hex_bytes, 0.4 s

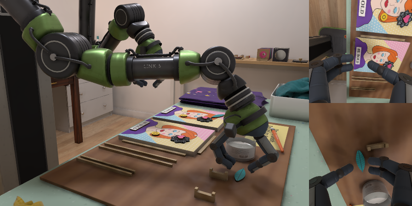R 192 297 548, 0 100 0, -83 0 56, 30, tips 0 -23 129, 12 23 130, -12 24 130. L -17 176 871, 0 100 0, 87 0 -49, 29, tips 0 23 129, 12 -22 130, -12 -22 130. Base. Camera 1101, 0 25 97, 100 0 0

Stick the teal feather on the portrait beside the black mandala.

8028008A7800800800C01800800800800800800800800800800800800800800800C62800800800800800800800800800800800800
